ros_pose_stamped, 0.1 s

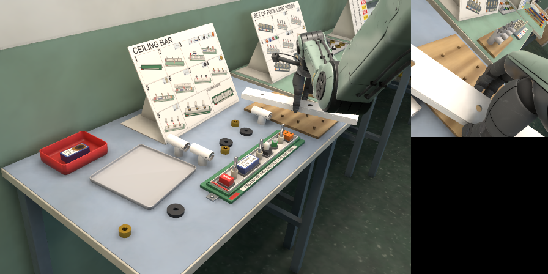R 448 -635 89, -1 0 -100, 20 -98 0, 52, tips 20 19 148, 31 90 150, 8 90 149, -13 50 69. Base. Camera 57 527 624, 47 -73 -50, -82 -57 7
pose: {position: {x: 0.4482, y: -0.6350, z: 0.0890}, orientation: {x: 0.995, y: 0.101, z: -0.004, w: 0.002}}
gripper: {position: 0.0519}
thumb: {thumb_x: 0.0198, thumb_y: 0.0187, thumb_z: 0.1485}
index: {index_x: 0.0311, index_y: 0.0897, index_z: 0.1496}
middle: {middle_x: 0.0085, middle_y: 0.0898, middle_z: 0.1494}
ring: {ring_x: -0.0134, ring_y: 0.0499, ring_z: 0.0692}
base: {forward: 0.0000, left: 0.0000, turn_left: 0.000}

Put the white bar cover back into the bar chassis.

pose: {position: {x: 0.4470, y: -0.6045, z: 0.1068}, orientation: {x: 0.982, y: 0.187, z: -0.001, w: -0.002}}
gripper: {position: 0.0371}
thumb: {thumb_x: 0.0217, thumb_y: 0.0470, thumb_z: 0.1425}
index: {index_x: 0.0296, index_y: 0.0750, index_z: 0.1466}
middle: {middle_x: 0.0079, middle_y: 0.0750, middle_z: 0.1454}
ring: {ring_x: -0.0134, ring_y: 0.0505, ring_z: 0.0678}
